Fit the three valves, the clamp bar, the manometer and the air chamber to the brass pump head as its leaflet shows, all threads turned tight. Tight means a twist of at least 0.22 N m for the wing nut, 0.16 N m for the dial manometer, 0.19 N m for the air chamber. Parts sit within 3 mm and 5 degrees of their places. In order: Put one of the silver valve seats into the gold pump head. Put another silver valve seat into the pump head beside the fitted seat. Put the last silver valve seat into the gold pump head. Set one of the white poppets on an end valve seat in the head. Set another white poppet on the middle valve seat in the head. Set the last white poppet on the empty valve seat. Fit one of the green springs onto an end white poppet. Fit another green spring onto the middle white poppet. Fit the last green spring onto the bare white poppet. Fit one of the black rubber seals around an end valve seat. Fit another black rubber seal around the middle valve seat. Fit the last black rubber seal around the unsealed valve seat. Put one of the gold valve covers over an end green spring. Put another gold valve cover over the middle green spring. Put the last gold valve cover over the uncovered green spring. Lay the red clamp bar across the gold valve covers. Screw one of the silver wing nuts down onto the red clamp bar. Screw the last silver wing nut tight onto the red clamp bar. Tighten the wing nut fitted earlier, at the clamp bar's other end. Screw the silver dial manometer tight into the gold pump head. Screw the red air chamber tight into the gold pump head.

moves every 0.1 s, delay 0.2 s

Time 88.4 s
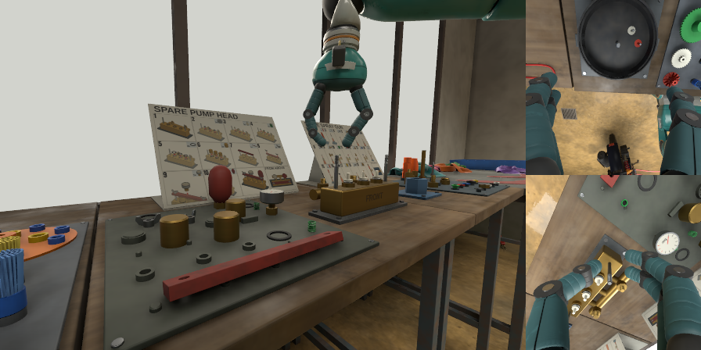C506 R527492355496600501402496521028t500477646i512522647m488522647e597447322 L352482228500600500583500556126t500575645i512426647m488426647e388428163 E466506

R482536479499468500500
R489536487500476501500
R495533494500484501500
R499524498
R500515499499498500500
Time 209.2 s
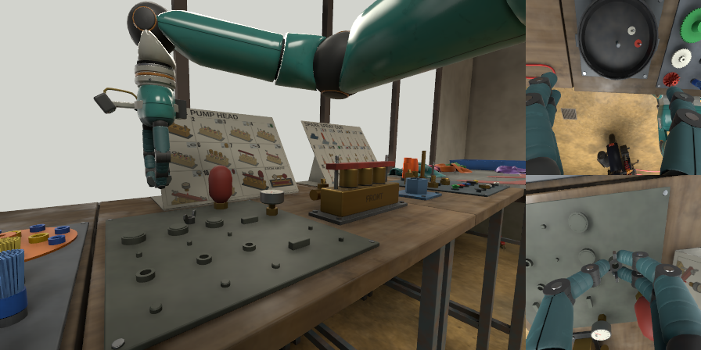C506 R452509350497600504448496586008t500487645i512512647m488512647e529464346 L352482228500600500583500556126t500575645i512426647m488426647e389428163 E466506

R559477514500499500500
R563487515499499499500
R562488515
R564493515500499500500
R564495515500498500500
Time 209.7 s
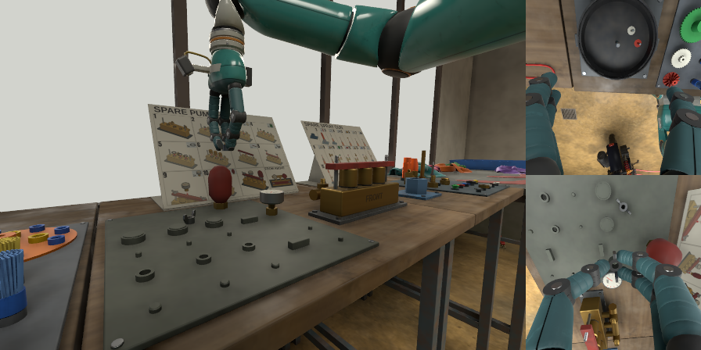C506 R484492357497600503447496584008t500487645i512512647m488512647e556456345 L352482228500600500583500556126t500575645i512426647m488426647e388428163 E466506

R563497516
R562499515500499499500
R557502513500499499500
R550503512
R539505510
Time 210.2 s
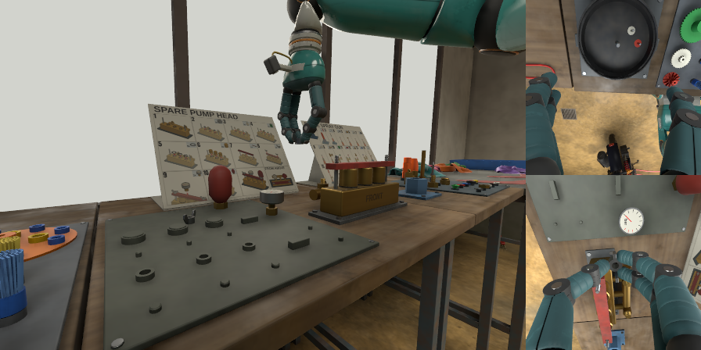C506 R518490365497600503445496583008t500487645i512512647m488512647e585452333 L352482228500600500583500556126t500575645i512426647m488426647e389428163 E466506

R528507507
R517507504
R508506502
R503504501
hold
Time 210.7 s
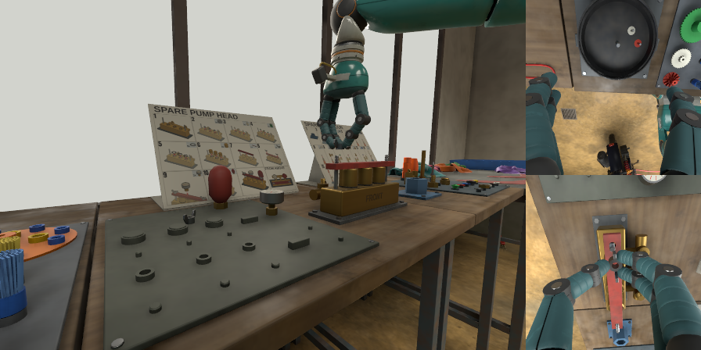C506 R537492369497600503444496583008t500487645i512512647m488512647e597447322 L352482228500600500583500556126t500575645i512426647m488426647e389428163 E466506

hold
hold
R498500499
R496500498
R495500497
R496500497
